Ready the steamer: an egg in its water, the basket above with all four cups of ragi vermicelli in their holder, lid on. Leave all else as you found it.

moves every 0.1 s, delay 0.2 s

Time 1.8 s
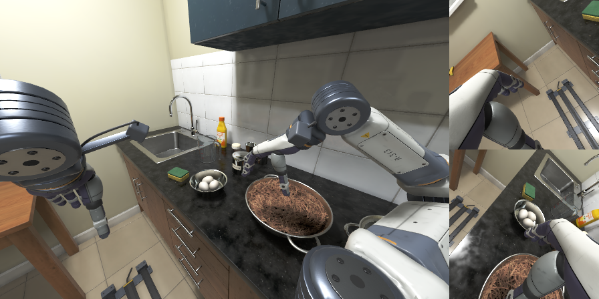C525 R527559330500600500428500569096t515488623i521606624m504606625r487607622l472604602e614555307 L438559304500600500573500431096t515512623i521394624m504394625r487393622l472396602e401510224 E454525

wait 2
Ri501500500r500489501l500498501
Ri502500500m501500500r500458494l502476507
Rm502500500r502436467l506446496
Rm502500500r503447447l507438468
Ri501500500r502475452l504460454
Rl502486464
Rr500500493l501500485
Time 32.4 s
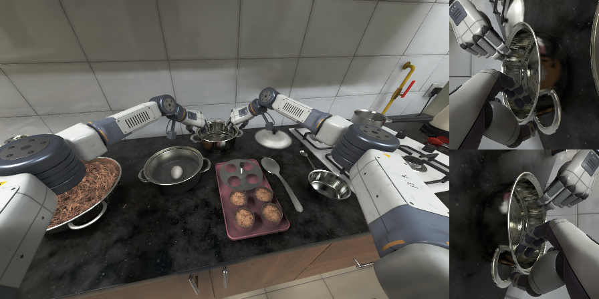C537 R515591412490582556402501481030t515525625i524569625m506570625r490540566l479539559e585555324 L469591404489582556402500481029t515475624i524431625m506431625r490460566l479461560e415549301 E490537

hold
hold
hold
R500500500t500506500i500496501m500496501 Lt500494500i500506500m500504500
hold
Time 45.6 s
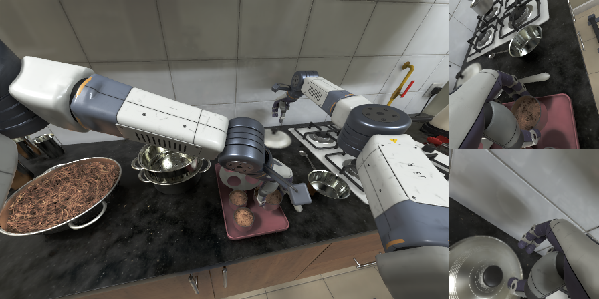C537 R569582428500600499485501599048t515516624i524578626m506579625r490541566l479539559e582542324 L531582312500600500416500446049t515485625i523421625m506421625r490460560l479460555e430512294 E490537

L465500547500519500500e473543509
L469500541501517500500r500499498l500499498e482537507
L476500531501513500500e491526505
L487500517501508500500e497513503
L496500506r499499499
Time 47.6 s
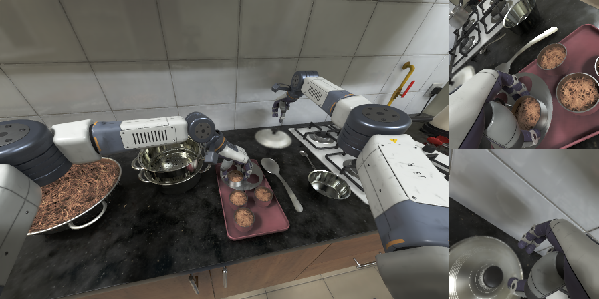C537 R569582428500600499485501599048t515516624i524578626m506579625r490541566l479539559e582542323 L511596339499600500402500480049t515485624i524422625m507421625r490458556l478458551e414541300 E490537

Lt500495500i500502500m500502500
L500499500t500501500i500499500m500499500
Lt500503500i500497500m500497500
L500498500t500505500i500495500m500495500
L500496500t500508500i500491500m500492500r500500503l501502502
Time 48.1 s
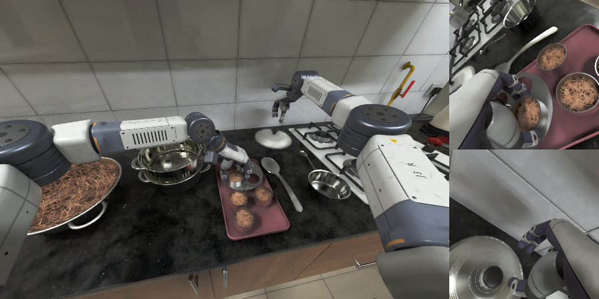C537 R569582428500600499485501599048t515516624i524578626m506579625r490541566l479539559e582542323 L510596339500600500402500480052t515487625i524420625m507420625r490458556l478458551e414541300 E490537

L500483500i500494500m500495500r500501504l501503503
L500471498500499500500t500503500r500502507l500501504
L502465486500495500500l500501503
L504469471500490500500r500500504e493466487
L506480458500485500500r500500502l501500502e493459483
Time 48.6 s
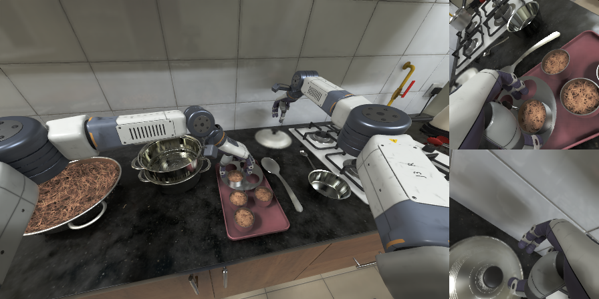C537 R569582428500600499485501599048t515516624i524578626m506579625r490541566l479539559e582542323 L511588338500600500402500479067t515494625i524413625m507413625r490459561l478461555e413536298 E490537

L506492450499483500500r500500502l501500502e496457481
L507499448499482499500r500500502
L507501450499482499500l500500502
L506501455499484500500r500500501
L505501464499487500500l500500502
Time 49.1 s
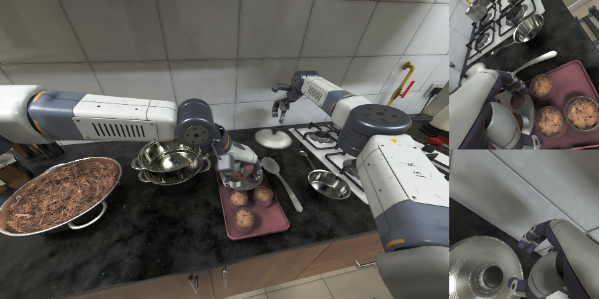C537 R569582428500600499485501599048t515516624i524578626m506579625r490541566l479539559e582542324 L514581316500600500412500453066t515494625i524413625m507413625r490459565l479461558e413515289 E490537

L503500479500492500500
L501500493
hold
hold
hold
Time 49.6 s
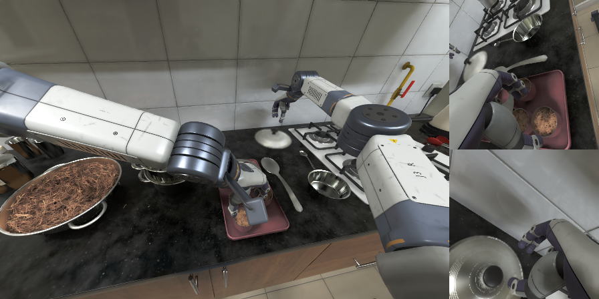C537 R569582428500600499485501599048t515516624i524578626m506579625r490541566l479539559e582542324 L515581303500600501420500440066t515494625i524413625m507413625r490460566l478461560e416508286 E490537

L500509500499499500500e503501502
L500519500e505505505
L500527500e506509509
L500529500e506512511
L500525500
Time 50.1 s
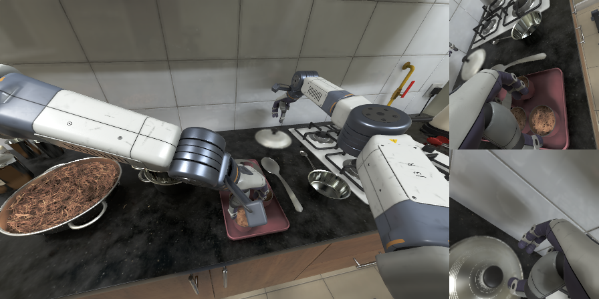C537 R569582428500600499485501599048t515516624i524578626m506579625r490541566l479539559e582542324 L515586304500600499420500440066t515494625i524413625m507413625r490460566l478461560e418510288 E490537

L500519500
L500514500
L500510500
L500506500
hold
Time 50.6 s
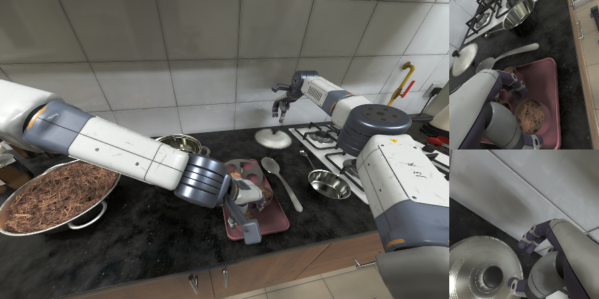C537 R569582428500600499485501599048t515516624i524578626m506579625r490541566l479539559e582542323 L515597304500600499420500440066t515494625i524413625m507413625r490460566l478461560e419515292 E490537

hold
hold
Lt500489500i500512500m500512500
hold
Lt500489500i500511500m500511500
Lt500502500i499501500m500501500
